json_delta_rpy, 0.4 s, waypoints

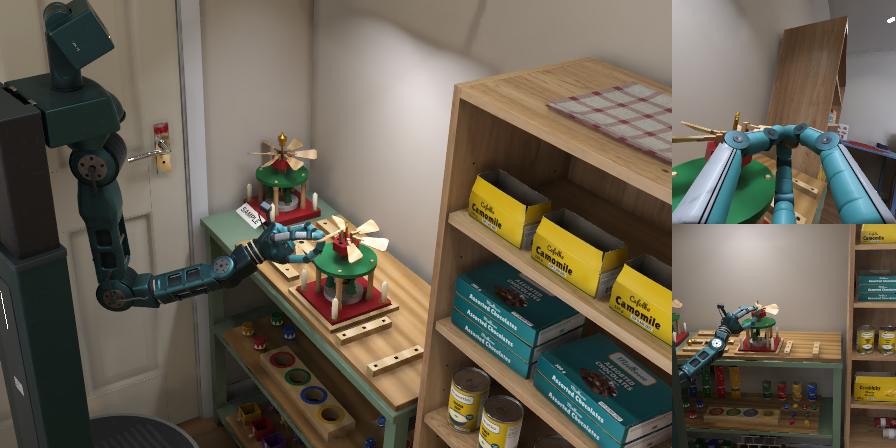R 431 -332 222, 39 -83 40, -81 -51 -28, 0, tips 0 -7 151, 5 3 151, -9 5 151. Base. Camera -644 -1562 1193, 59 64 -50, 75 -66 4

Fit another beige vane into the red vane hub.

{"arm": {"position": {"x": 0.1, "y": 0.7, "z": -18.0}, "rotation": {"roll": -0.4, "pitch": -0.2, "yaw": 0.0}, "grip": 0.14, "thumb": {"thumb_x": 0.0, "thumb_y": 20.5, "thumb_z": -13.1}, "index": {"index_x": -25.5, "index_y": -14.7, "index_z": -21.2}, "middle": {"middle_x": 25.8, "middle_y": -15.3, "middle_z": -20.2}}}
